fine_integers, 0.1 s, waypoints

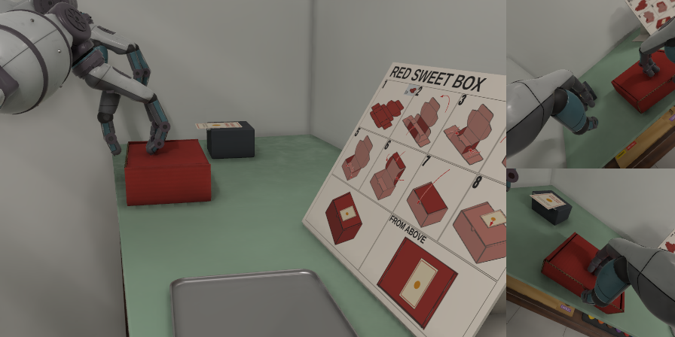R 653 175 91, 2 0 -100, 100 2 2, 48, tips 21 24 153, 29 93 155, 6 92 155. L 648 409 173, 16 -3 -99, -96 22 -17, 24, tips 21 -36 153, 30 -80 154, 5 -80 154. Base. Camera 616 -917 318, 25 94 -25, 97 -25 0
65268,17530,9053,21906,22334,166,4780,2115,2415,15331,2941,9300,15472,590,9169,15466,64835,40871,17276,-18934,23649,-1945,2411,2100,-3559,15298,2974,-7987,15410,533,-8033,15394,0,0,0

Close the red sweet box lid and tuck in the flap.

65229,17519,8664,21916,22358,47,4996,2115,2215,15331,2953,9204,15483,590,9369,15466,64914,40908,17236,-18872,23749,-2010,2308,2115,-3551,15296,2975,-7913,15414,535,-8040,15391,-46,-46,1
